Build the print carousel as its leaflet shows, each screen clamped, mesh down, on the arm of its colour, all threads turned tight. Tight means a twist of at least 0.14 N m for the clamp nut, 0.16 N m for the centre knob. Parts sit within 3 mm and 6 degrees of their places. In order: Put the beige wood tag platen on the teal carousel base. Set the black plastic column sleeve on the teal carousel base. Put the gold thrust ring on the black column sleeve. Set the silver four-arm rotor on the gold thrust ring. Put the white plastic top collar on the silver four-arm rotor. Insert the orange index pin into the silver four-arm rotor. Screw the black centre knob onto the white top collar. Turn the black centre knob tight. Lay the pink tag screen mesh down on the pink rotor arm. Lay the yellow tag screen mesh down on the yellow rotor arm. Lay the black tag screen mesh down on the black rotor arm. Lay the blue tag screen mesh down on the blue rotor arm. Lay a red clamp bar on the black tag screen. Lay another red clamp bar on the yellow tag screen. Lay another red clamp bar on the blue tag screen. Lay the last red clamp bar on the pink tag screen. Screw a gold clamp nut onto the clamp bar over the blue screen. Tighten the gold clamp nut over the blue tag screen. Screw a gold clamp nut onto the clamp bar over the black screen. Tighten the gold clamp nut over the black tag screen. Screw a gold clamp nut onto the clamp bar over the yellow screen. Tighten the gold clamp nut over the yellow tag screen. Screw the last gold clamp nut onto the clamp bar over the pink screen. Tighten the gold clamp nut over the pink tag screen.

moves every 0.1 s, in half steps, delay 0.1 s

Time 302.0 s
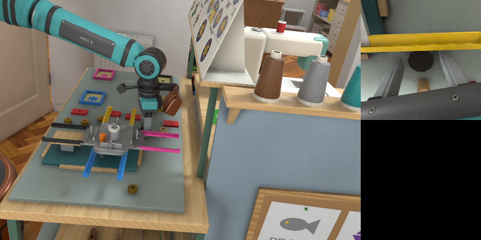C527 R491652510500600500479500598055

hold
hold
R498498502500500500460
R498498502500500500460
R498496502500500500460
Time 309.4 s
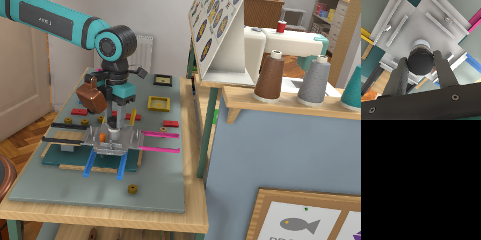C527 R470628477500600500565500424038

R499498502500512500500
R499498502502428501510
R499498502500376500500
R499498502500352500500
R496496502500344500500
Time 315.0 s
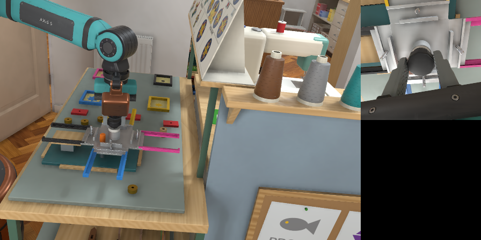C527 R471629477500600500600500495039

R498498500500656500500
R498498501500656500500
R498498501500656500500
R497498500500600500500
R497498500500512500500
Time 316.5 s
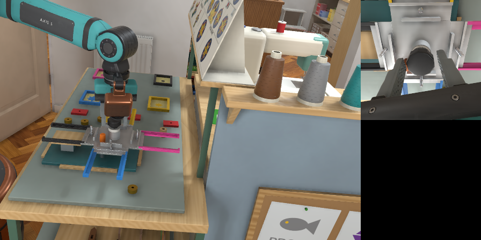C527 R471629477500600500590501543049

R497498501501344498500
R497498500500344500500
R497498502500344500500
R498496501500344500500
R498496502500342500500
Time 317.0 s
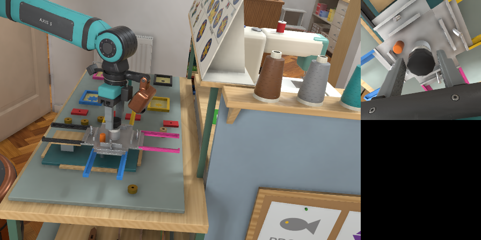C527 R471629477500600500511500599049

R498496502500342500500
R498498502500342500500
R497496501502344501500
R497496501502344501500
R499496501500344500500
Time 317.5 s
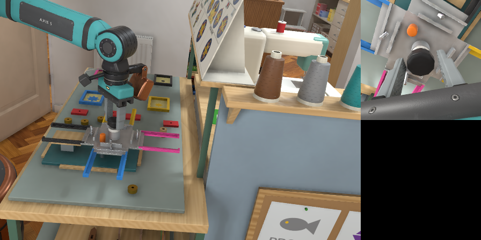C527 R471629477500600500421500561049

R498498501500344500500
R499498503500344500500
R498498502500344500500
R498498502500344500500
R498496501500356500500
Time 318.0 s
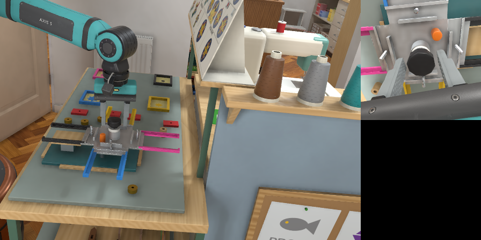C527 R471629477500600500406500465049

R497496501500398500500
R497496500500442500500
hold
hold
hold
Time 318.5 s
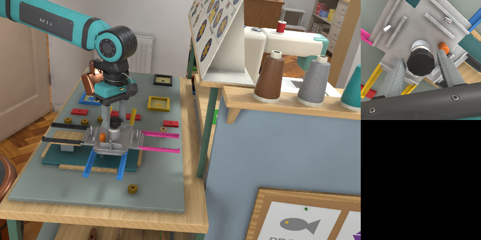C527 R471629477500600500439500421049

hold
R498496501500546500460
R498498501500590500460
R497498503500630500460
R499498501500648500500
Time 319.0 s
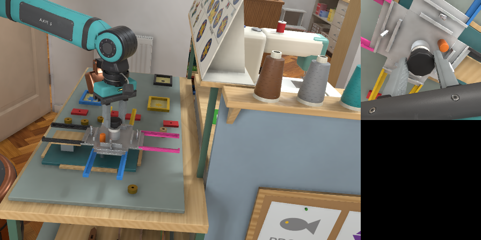C527 R471629477500600500416500445038

R499498502500654500500
R497498501500656500500
R498498502500656500500
R498498502500656500500
R498498502500658500500
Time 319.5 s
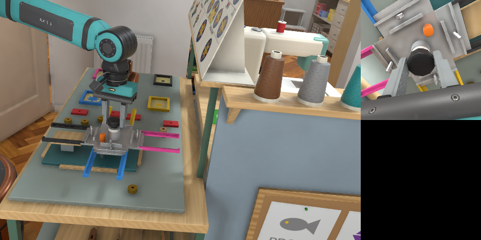C527 R471629477500600500409500541038

R498498501500658500500
R498498501500658500500
R499498501500656500500
R499498502500656500500
R497498501500656500500
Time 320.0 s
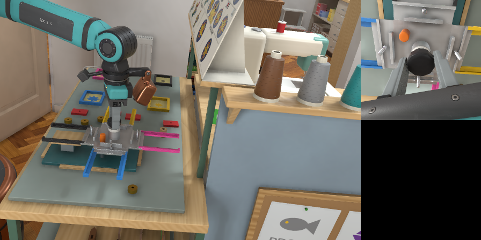C527 R470629477500600500488500599038

R498498502500656500500
R498498502500656500500
R498498501500656500500
R498498501500658500500
R498498501500658500500
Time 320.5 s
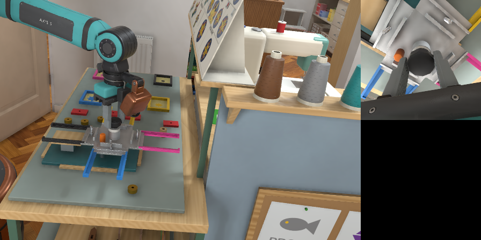C527 R470629477500600500578500562038

R499498502500658500500
R497498501500656500500
R498498501500656500500
R498498502500656500500
R498498500500656500500
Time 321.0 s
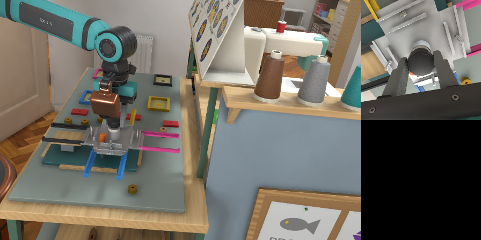C527 R471629477500600500594500466038

R498498501500656500500
R498498501500656500500
R499498501500600500500
R497498500500514500500
R497498501500428500511
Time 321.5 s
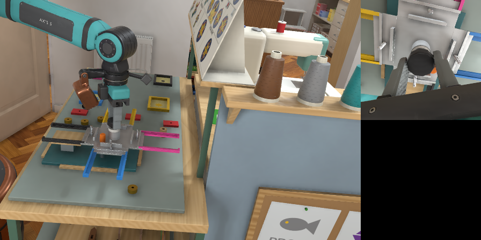C527 R471629477500600500540500409038

R497498501500376500500
R497498501500352500500
R497496503500346500500
R497496503500344500500
R498496501500344500500
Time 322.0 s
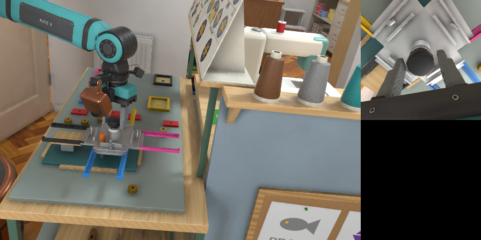C527 R471629477500600500596500473049

R498496501500344500500
R498496502500344498500
R498496502500344498500
R497496503501344498500
R497498501500342500500
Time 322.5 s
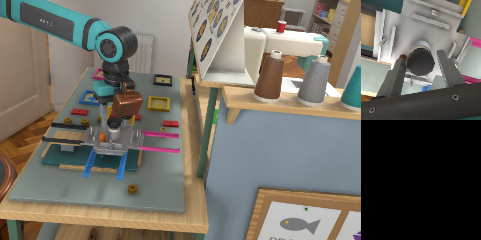C527 R471629477500600500574500568049

R497498500500342500500
R498498501500342500500
R498496501500344500500
R498496502502344500500
R498496502502344500500
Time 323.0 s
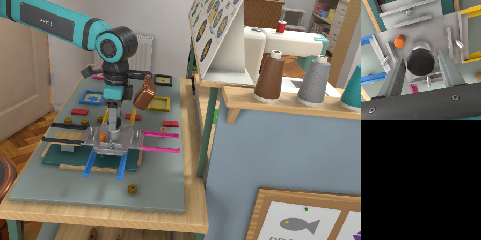C527 R471629477500600500480500598049

R498496502502344500500
R497498501501344498500
R497498501501344498500
R497498500500344500500
R498496501500344500500
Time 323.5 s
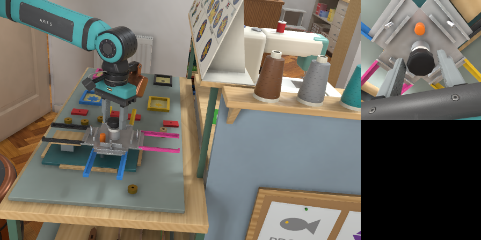C527 R471629477500600500406500535049

R498496501500344500500
R498496502500344500500
R498496502500342500500
R498498501500356500500
R497498501500398500500
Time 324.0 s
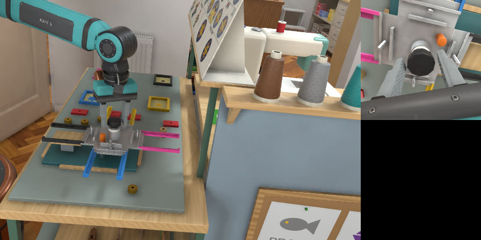C527 R471629477500600500421500439049

R497498500500442500500
hold
R497496503
hold
hold
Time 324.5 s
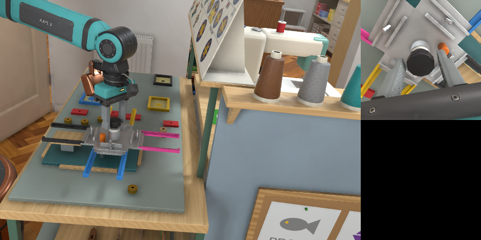C527 R471629477500600500439500421049

R498496501500546500460
R498496501500590500460
R498496501500632500490
R499496501500648500490
R499496502500654500490
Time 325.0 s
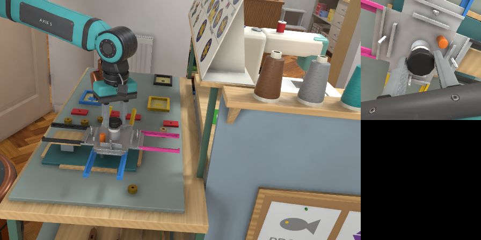C527 R471629477500600500407500463039

R497496501500656500500
R498496502500656500500
R498496500500658500500
R498496500500656500500
R498496501500658500500
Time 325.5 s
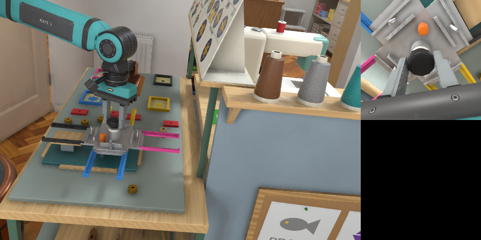C527 R471629477500600500420500559039

R498496501498656501500
R497496500499656501500
R497496501500656500500
R497496501500656500500
R498496502500658500500
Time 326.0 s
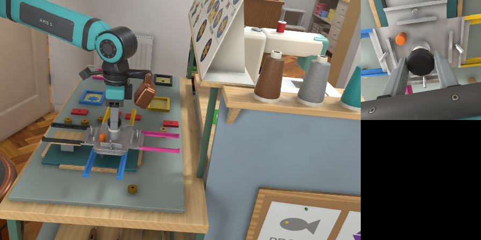C527 R471629477500600500508500600039

R498496502500658500500
R498496501500658500500
R498496501500656500500
R498496501500656500500
R499496502500656500500
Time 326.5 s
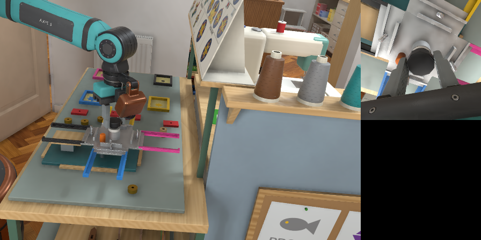C527 R471629477500600500589500545039

R497496501500656500500
R498496501500656500500
R498496502500656500500
R498496502500658500500
R499496503500658500500
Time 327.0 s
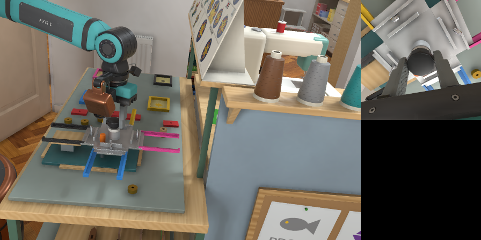C527 R471629477500600500585500448039

R498496501500656500500
R499496501500600500500
R499496502500512500500
R499494502500428500510
R499494502500376500500
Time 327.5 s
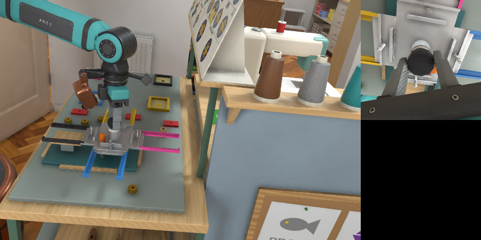C527 R471629477500600500549500413047

R497496501500352500500
R496498502500344500500
R496498501500344500500
R496496502500344500500
R499496502500344500500
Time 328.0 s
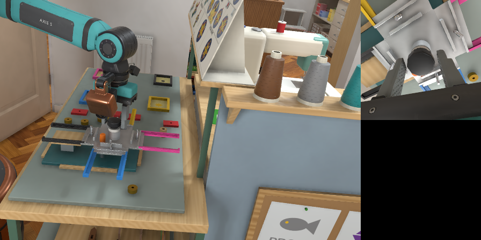C527 R470629477500600500600500493049

R498496502500344498500
R498498502500342498500
R497498501501344498500
R497496501500344500500
R499496501500344500500
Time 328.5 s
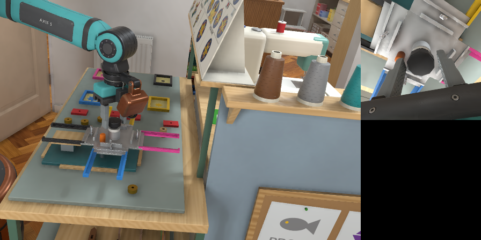C527 R471629477500600500558500581049

R498496501500344500500
R498498501500342500500
R498498500500342500500
R498498502502344500500
R498496502502344500500
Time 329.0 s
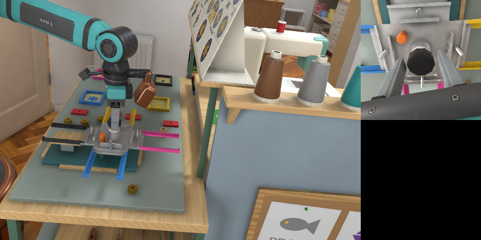C527 R471629477500600500461500592049

R497496501502344501500
R497496501501344498500
R499496501501344499500
R497496502500344500500
R498498501500344500500
